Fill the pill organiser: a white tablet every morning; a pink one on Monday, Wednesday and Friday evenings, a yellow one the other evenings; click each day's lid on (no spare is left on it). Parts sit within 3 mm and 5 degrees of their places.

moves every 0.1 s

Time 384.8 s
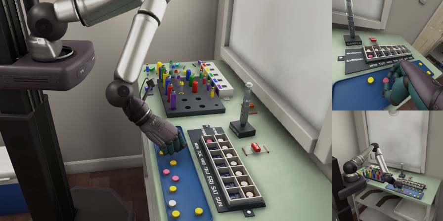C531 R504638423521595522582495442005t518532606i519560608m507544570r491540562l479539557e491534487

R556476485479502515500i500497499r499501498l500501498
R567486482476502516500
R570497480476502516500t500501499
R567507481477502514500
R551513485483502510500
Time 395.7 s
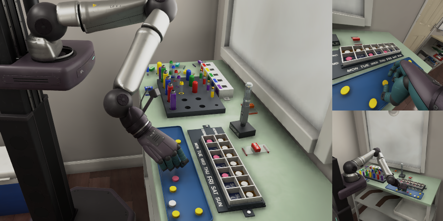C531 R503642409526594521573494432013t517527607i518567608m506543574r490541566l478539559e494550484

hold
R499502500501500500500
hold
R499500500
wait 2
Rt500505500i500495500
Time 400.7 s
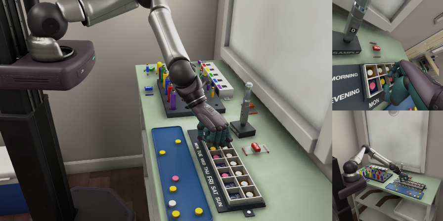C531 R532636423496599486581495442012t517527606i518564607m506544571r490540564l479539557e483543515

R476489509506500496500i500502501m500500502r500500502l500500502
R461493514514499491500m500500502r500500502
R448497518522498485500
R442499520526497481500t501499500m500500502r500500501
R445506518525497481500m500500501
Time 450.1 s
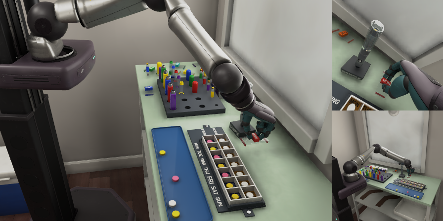C531 R563628427502600503598498518013t515533624i524560625m506561624r490541559l478540553e493538482

R445478511513502497500
R435491514514503496500e490468503
R433500515513503496500e492476500
R444509512510502497500e496488497
R460516508507501498500e501501495
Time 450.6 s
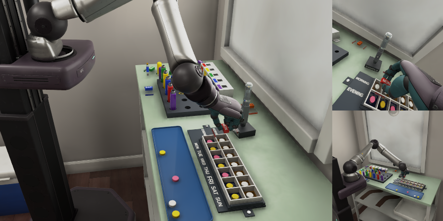C531 R541625432507598519599490513013t515533624i524560625m506561624r490541558l478541552e489527483

R477516505e502504495
R488511502e502505496
Re501503498
hold
hold
hold
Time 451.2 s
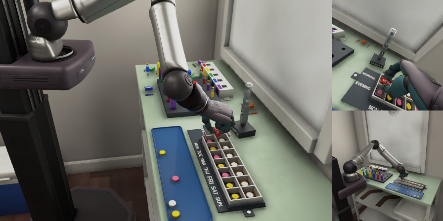C531 R537629433508597521599489513013t515533624i524560625m506561624r490541558l478541552e490528482

hold
R499503499
R499506499
R497506499
R495504499500500501500
R497503499499500505500
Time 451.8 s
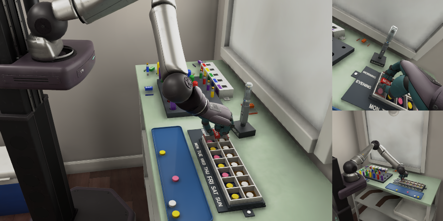C531 R536631433507597521599490513013t515533624i524560625m506561625r490541558l478541552e490529481

R500503499499500509500
R502502498498500509500
R502501497497500506500
R501502500488500501500
R500503505479500498500e494502540
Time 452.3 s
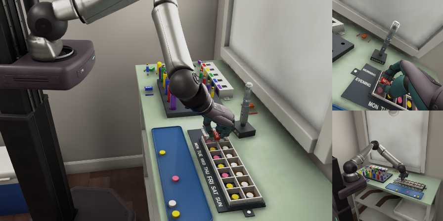C531 R536632432499599515599499513013t515533624i524560625m506561624r490541558l478541552e490530483

R499505507480500497500
R499506507486500498500
R499508503
R499510501
R499512500
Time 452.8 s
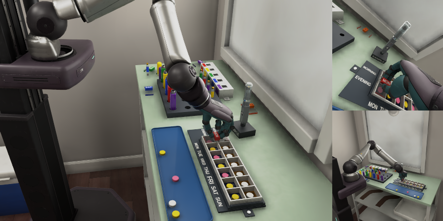C531 R537633433501600499599499513013t515533623i524560625m506561624r490541558l478541552e488530494

R499513500
hold
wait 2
R499510501t500502500i500499500m500499500
R499508501t500501500i500500501m500499500
R499505501t500498500i500502500m500502500
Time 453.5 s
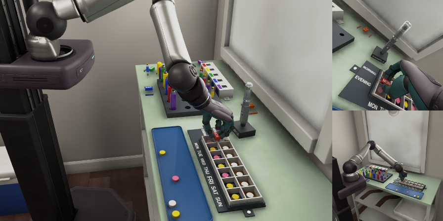C531 R537633433501600499599499513013t515532623i524559625m506561624r490541558l478541552e488530494

R498503500t500496500i500505500m500505500
R498501500t500491500i500511500m500510500r500500502l500500502
R498497500t500489502i500513501l500499504
R498490500t500487502i500513501m500507501r500499506
R498483500t500488502i500510501l501498504
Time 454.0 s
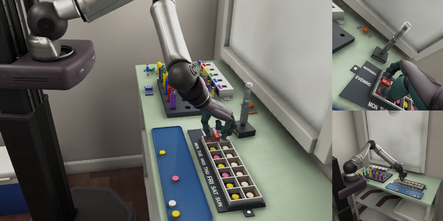C531 R537632434501600499599499514036t515521624i523573625m506571625r490541562l478540556e488529494

R499477500t500496501i500502501m500501501r500499505
R499477500t500502500i500497500l501499503e494487504
R499483500t500505500l500500502
hold
hold
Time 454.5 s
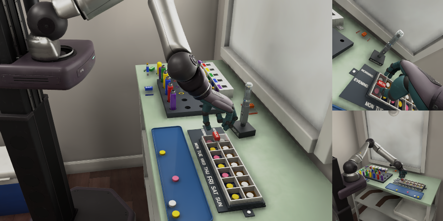C531 R537626434501600499599499513035t515522625i523572625m506572626r490540565l479539559e486525495

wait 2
R499499499
Rt500496501i500505502m500496498
Rt500486502i498516503m499483487
Rt500474501i495525501m499474468
Rt500471497i493526497m500477459
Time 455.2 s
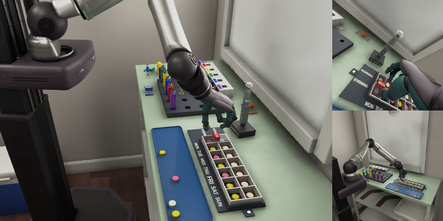C531 R537625434501600500599499514046t515509627i522587628m505555612r490540565l479539559e486525495

Rt500478496i494519496m501489467
Rt500489497i496510497m501498480
Rm501500491
Rm500500495
R499498501t500507501i500495501
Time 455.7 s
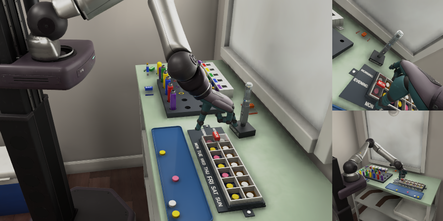C531 R537625434501600500599499514072t515488623i515606624m506544575r490540565l479539559e486525495

R500490506t500511502i500488502
R500482514t500514501i500488501
R502479531501502500500t500512500i500486500
R504482548501505500500t500510500i500488500e477481538
R506488559504515500500t500512500i500487500e471482547
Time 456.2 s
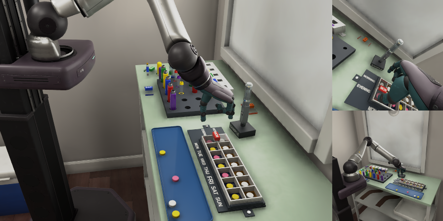C531 R537620441501600500599499512045t515505625i515587625m506544574r490540565l479539559e482519501

R507494561506526500500t500513500i500487500
R509498558508536499500t500511500i500488500
R511499554509541499500t500509500i500495500
R517500550510543498500t500502500i500496500
R520500545509542497500t500501499i500495499m500500499
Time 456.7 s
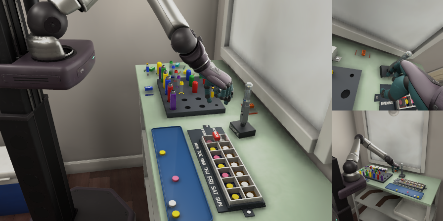C531 R542619464504600509595499469024t515520625i515574625m506544574r490540565l479539559e469513517

R522499535507535496500t500503500i500498500m501500500
R521497525505527496500t500504500i500497500m500500499e494488495
R519497517504521496500t500503500i499501500m500500501e496505511
R517498513504518496500t500503499i500496499m499500500
R516499513504517496500t500500499i500501500m500500501
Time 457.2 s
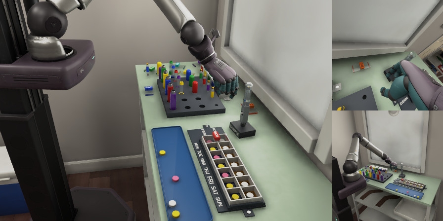C531 R550619475512598514577500436019t515523624i515570625m506543574r490540565l479539559e466510519

R520499514504521496500t500499500
R525499515504526495500
R532498517504531495500
R538498520504536493500
R543502521504538492500
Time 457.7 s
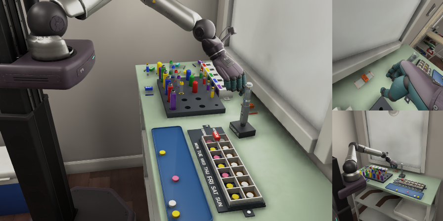C531 R561619481522597514552500414020t515522624i515571625m506543574r490540565l479539559e462538539

R544515522503535492500
R541528519502529493500
R530538513501519495500e516557483
R517540508e513543485
R507529503e506527491
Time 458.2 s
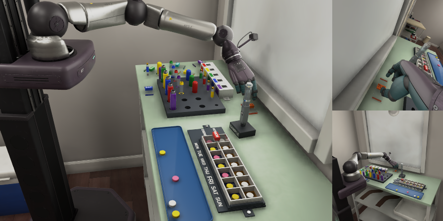C531 R576629487533594506519499402020t515522624i515571625m506543574r490540565l479539559e468564537

R502517501
hold
hold
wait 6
R499498498
hold
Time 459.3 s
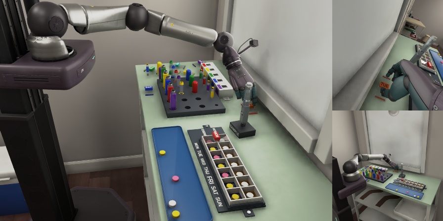C531 R577633488534594506518500402020t515522624i515571625m506543574r490540565l479539559e468568536

hold
hold
R498500499
R497505500501499500500
R496511501501497500500
R497514501
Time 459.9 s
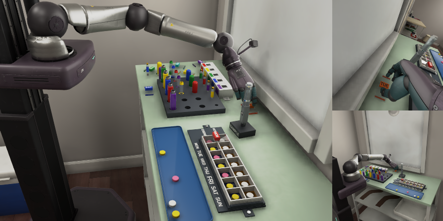C531 R577634488534594507519500402020t515522624i515571625m506543574r490540565l479539559e468568536

R497514500
hold
hold
hold
R499500499
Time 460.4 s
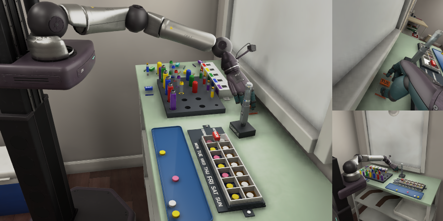C531 R576638488534594507520500402020t515522624i515571625m506543574r490540565l479539559e468569536

hold
hold
Rt500511500i500489500
Rt500512500
Rt500506500i500494500
Rt500505499i500496499m500500499l500500499
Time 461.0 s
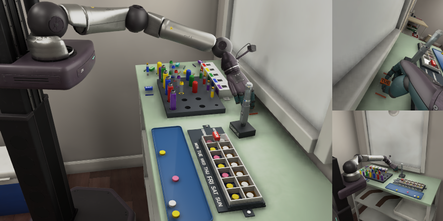C531 R576638488534594507520500402005t515532624i515562625m506544574r490540565l479539559e468569536

Rt500502500i500498500m500501500l501500500
Rt500502499i500496499m500500499
Rt501506498i501493498m500500498r500501498l500500498
Rt501508497i502491497m500500497r500500497l500500497
Ri501492498m500500497
Rm500500497r499500497l501501498
Rm500500497r500500497l501501498
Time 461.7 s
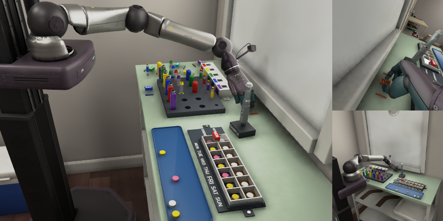C531 R576638488534594507520500402004t515533623i516560625m506544571r490540562l479539556e468569536

Rm500500497l501501498
Rm500500497r500500497l500500498
hold
Rm500500497r499501497l500500498
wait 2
Rm500501497r500501499l500501499
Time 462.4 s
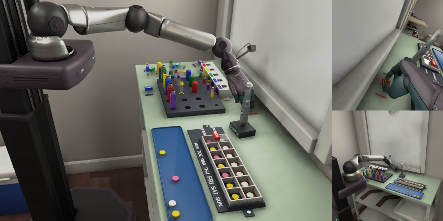C531 R576638488534594507520500402004t515533623i516560625m507544565r490541557l479540552e468569536

R499492500
R499480500
R498462499500499500500r500501499l500501499
R495444496500498499500e495467509
R486439491500492498500
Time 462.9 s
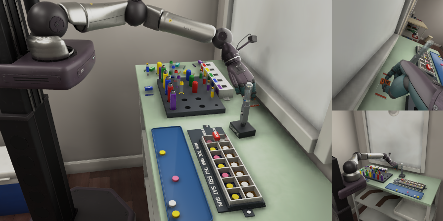C531 R576627488534594508522500402004t515533623i516560625m507545563r490542556l478542551e467564537

R473448481500482497500
R462464475500476496500e481427510
R462480475499477496500
R468491479499481497500
R475497484498485498500
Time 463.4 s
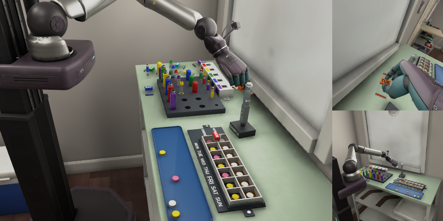C531 R564615481535592517547499412004t515533623i516560625m507545563r490542556l478542551e462538540

R479500486499487498500e507441470
R480500487499488498500e509439460
R479500487500489499500e508447461
R478500486499488499500e505465472
R473501479500484499500e503497495
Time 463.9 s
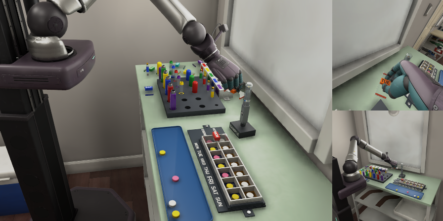C531 R557615476533592523560498420004t515533623i516560625m507545563r490542556l478542551e464517527

R468500471500476497500e508518504
R464498460501470495500e520526496
R464495448502463492500e538524471
R467495437502459491500e553523443
R473496428503456492500e562525417
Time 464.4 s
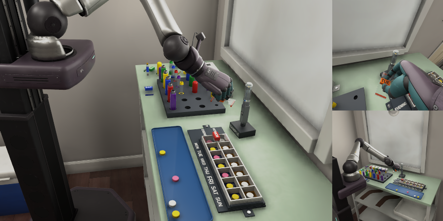C531 R544616460526589537588495452004t515533623i516560625m507545563r490542556l478542551e473524522

R479498423505455493500e561529398
R486499420506455494500e553534385
R489503420507457496500e541541379
R491515425506465497500e527545388
R492528434504475498500e515547406
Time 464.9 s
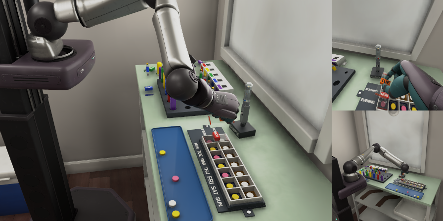C531 R539617431506585552599490504004t515533623i516560625m507545563r490542556l478542551e492537481

R494538455503485499500
R496538475
R498528490t500507499i501492497r500501500
R499516497
hold
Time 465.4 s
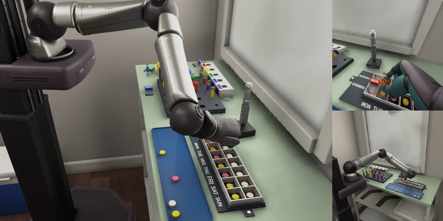C531 R538629422502584554598489513005t515532624i516559625m507545563r490543556l478542551e494549464

Rt501509498
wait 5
R499500501
hold
hold
hold
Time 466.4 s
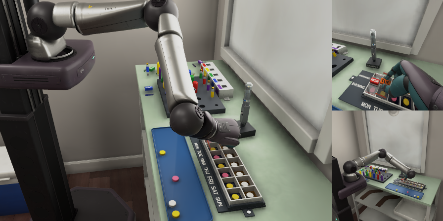C531 R538629423502584554599489513004t515533624i516559625m507545563r490543556l478542551e494549464

R499502500
R499505500
R497505500
R495504500499500502500
R497503500499500506500
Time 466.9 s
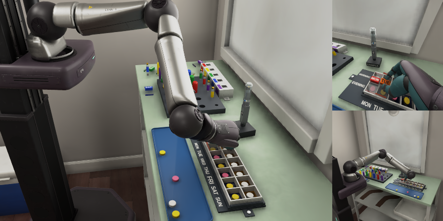C531 R537631423501584554599490513004t515533624i516560625m507545563r490543556l478542551e494550463

R500503500498500509500
R502503498498500508500
R502502497496500505500e501506506
R501501500488500501500
R500502505479500498500
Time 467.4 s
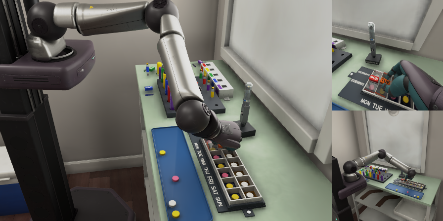C531 R538632422495588548599499514004t516534624i516560625m507545563r490543556l478542551e494551466

R499503507480500497500
R499505507
R499509504494500499500
R499512502
R499514502
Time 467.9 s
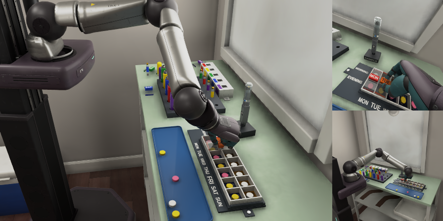C531 R538633423497594534599498514004t516534624i516560625m507545563r490543556l478542551e495549475

R499515502
R499515503
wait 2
R499517503
R499519504
hold
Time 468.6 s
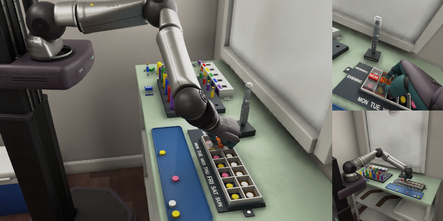C531 R538633422497594533599498514003t518534623i516560625m507545563r490543556l478542551e495550475

R499520504
Re501514501
hold
hold
hold
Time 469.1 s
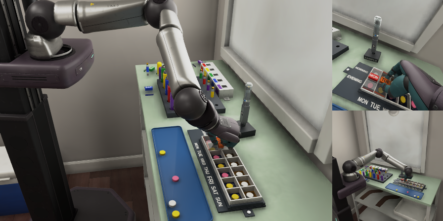C531 R538633422497594533599498514003t518534623i516560625m507545563r490543556l478542551e495551475

hold
R499522504
R499524504
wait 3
R499518503
R499512502
R499505501
R499499500
